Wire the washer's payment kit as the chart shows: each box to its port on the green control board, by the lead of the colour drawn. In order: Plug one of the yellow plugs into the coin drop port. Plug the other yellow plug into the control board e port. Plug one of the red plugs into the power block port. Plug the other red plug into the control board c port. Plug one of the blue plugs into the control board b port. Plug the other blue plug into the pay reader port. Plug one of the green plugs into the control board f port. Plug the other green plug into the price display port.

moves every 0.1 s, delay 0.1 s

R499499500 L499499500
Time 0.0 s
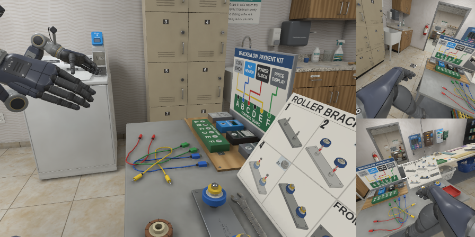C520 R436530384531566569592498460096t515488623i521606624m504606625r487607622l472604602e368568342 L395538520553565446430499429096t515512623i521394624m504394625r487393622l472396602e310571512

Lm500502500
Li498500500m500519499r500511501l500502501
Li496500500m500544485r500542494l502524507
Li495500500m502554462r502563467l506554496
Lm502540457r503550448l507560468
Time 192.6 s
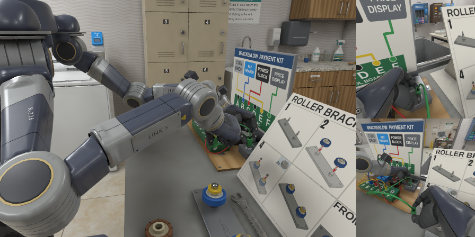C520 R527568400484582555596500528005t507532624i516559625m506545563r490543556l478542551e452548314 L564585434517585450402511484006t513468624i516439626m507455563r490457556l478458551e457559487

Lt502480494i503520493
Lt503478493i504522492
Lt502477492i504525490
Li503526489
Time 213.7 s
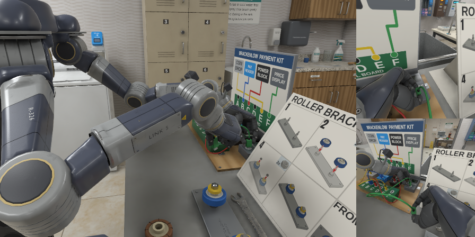C520 R527568400484582555596500528005t507532624i516559625m506545563r490543556l478542551e452548314 L563586434509581442402498481009t515471624i515437626m506457574r490460566l479461560e459558484

Lt500501500i501506500
Lt500495499i500506498
Lt501485496i502513495m500500497r500500498l500500498
Lt502476492i503519491r500500497
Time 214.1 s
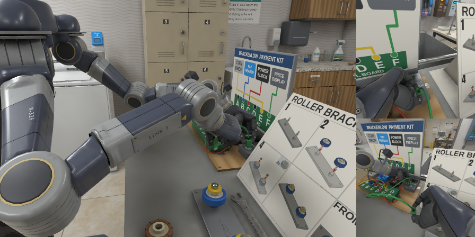C520 R527568400484582555596500528005t507532624i516559625m506545563r490543556l478542551e452548314 L563586434509581442402498481008t515471625i516441626m506457574r490460566l479461560e459558484

Lt503476491i504520491m500500497r500500497l501500497
Lt503476491i504522491m500500497r500500497
Li504523491m500500497r500500497l501499497
Lt502478492m500500497r500500497
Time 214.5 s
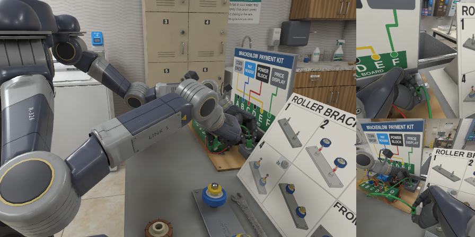C520 R527568400484582555596500528005t507532624i516559625m506545563r490543556l478542551e452548314 L563586434509581442402497481005t515468624i517440626m506456570r490460562l479461557e459558484

Li503524490m500500497r500500497l500500498
L499499500501500501500m500500497r500499497l500500498
L500500500502500503500
L500501499502500504500t503478492m500500497r500499498l500499498
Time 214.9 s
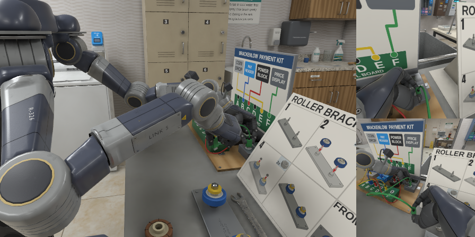C520 R527568400484582555596500528005t507532624i516559625m506545563r490543556l478542551e452548314 L563586434508582443402497481005t515468624i516440626m506456566r490459558l479460553e459558483

L500501499502501505500
L500502499503500505500
L500502500503500504500m500499499r499499499l500499499
L499502500
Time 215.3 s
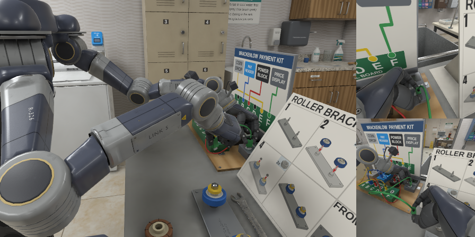C520 R527568400484582555596500528005t507532624i516559625m506545563r490543556l478542551e452548314 L564586433503584446402491481005t516468624i516440626m506456564r490459557l478459552e462554482

L498502500500500501500
hold
hold
hold
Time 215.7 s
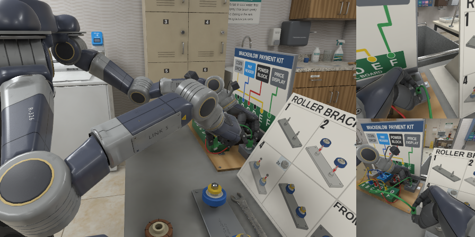C520 R527568400484582555596500528005t507532624i516559625m506545563r490543556l478542551e452548315 L564586433502584446402490481006t516468624i516440626m507455563r490458556l478458551e463552481

hold
L498503502498500500500t502474490i505527488r500499500
L498504503497500499500t503471488i506530486
L498506502t503470487i506531485
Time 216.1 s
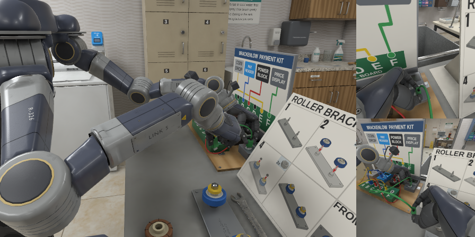C520 R527568400484582555596500528005t507532624i516559625m506545563r490543556l478542551e452548314 L564586433502583445402490481005t516468624i516440626m507455563r490457556l478458551e463553481

L498507501
L497507501
L497507501500500501500
hold
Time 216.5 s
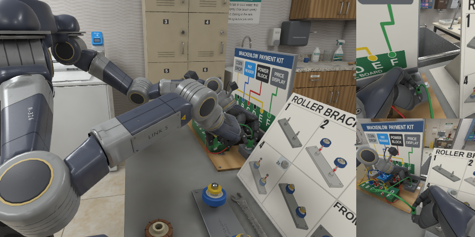C520 R527568400484582555596500528005t507532624i516559625m506545563r490543556l478542551e452548315 L564586434503583444402491481005t517468624i516440626m507455563r490457556l478458551e462554482

hold
L497506501498500500500
L496505502497500499500
L496505503496500498500
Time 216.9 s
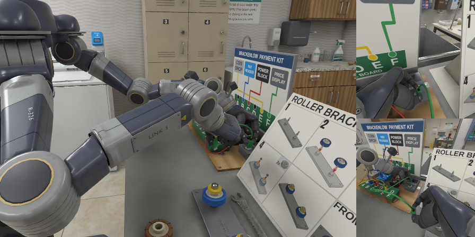C520 R527568400484582555596500528005t507532624i516559625m506545563r490543556l478542551e452548315 L564586434504581442402491481005t517468624i516440626m507455563r490457556l478458551e462554482

L496505503496500498500t501471488r500500499
L497505502497500499500
L497506501498500499500
hold
